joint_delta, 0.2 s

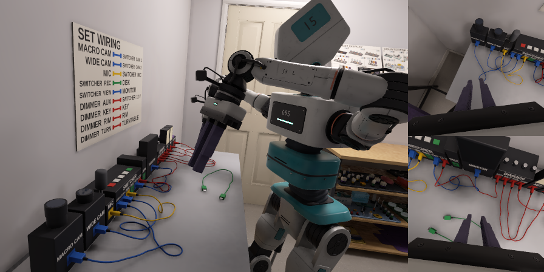R joints 125 58 -116 126 95 -82 81, 406 -254 162, 20 -6 -98, -28 -96 0, 28. L joints 120 45 -105 92 94 -82 52, 572 254 261, 37 4 -93, 10 -99 0, 21. Torso joints 374. Base. Camera 741 784 468, -32 -92 -23, -95 30 9

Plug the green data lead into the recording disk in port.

R492499503506492511470500 B500500500
